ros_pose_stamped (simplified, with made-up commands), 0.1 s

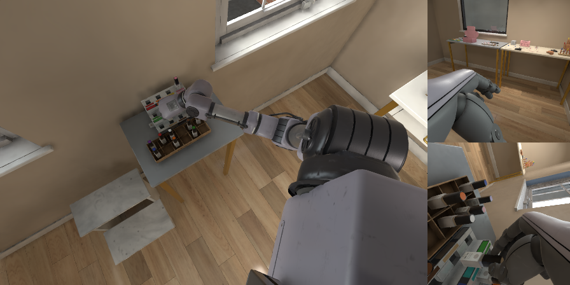R 524 -415 919, 51 -34 -79, 57 82 2, 9, tips 15 35 124, 21 59 126, 5 58 125, -12 43 56, -28 40 51. L 514 413 1033, 63 9 -77, 4 -100 -9, 96, tips 15 12 123, 26 -105 124, 5 -106 125, -16 -106 122, -40 -102 103. Base. Camera 181 -55 1654, 14 -37 -92, -94 -35 0
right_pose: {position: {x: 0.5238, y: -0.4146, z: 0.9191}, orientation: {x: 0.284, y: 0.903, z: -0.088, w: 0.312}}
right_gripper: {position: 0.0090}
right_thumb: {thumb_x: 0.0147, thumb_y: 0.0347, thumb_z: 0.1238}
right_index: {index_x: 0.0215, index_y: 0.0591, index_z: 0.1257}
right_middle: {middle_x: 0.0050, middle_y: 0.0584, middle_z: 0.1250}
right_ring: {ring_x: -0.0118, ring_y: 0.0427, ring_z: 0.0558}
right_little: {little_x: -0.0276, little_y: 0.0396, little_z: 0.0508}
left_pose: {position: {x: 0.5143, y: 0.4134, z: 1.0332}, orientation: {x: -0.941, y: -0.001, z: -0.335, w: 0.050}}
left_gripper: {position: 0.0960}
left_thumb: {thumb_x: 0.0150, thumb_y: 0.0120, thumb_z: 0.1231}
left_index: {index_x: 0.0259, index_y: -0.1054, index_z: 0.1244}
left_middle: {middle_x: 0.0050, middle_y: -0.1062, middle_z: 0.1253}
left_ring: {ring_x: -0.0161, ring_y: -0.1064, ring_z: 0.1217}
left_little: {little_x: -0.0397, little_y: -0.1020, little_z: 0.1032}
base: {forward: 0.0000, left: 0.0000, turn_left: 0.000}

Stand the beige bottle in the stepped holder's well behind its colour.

right_pose: {position: {x: 0.5241, y: -0.4157, z: 0.9072}, orientation: {x: 0.286, y: 0.900, z: -0.093, w: 0.314}}
right_gripper: {position: 0.0000}
right_thumb: {thumb_x: 0.0175, thumb_y: 0.0562, thumb_z: 0.1155}
right_index: {index_x: 0.0205, index_y: 0.0462, index_z: 0.1214}
right_middle: {middle_x: 0.0050, middle_y: 0.0476, middle_z: 0.1197}
right_ring: {ring_x: -0.0116, ring_y: 0.0419, ring_z: 0.0565}
right_little: {little_x: -0.0274, little_y: 0.0397, little_z: 0.0507}
left_pose: {position: {x: 0.5145, y: 0.4130, z: 1.0331}, orientation: {x: -0.941, y: -0.001, z: -0.335, w: 0.049}}
